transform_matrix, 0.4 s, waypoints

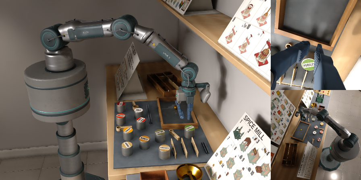R 687 -308 81, 0 0 -100, 100 -4 0, 17. Base. Camera 326 -1532 847, 7 90 -43, 99 -10 -4
matrix: 0.045 0.999 -0.004 0.687 0.999 -0.045 0.001 -0.308 0.001 -0.004 -1.000 0.081; gripper: 0.017
base: 0.000 0.000 0.000

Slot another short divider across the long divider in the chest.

matrix: 0.045 0.999 -0.004 0.687 0.999 -0.045 -0.003 -0.305 -0.003 -0.004 -1.000 0.081
base: -0.001 -0.039 0.000
